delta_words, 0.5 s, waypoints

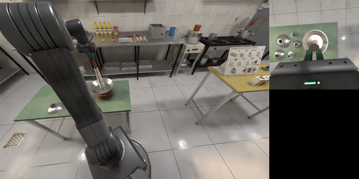R -329 336 658, -4 95 32, 99 0 12, 11. Base. Camera 1484, 0 72 69, 100 0 0

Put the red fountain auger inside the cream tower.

R down 58 near 1 close 11 B500500500
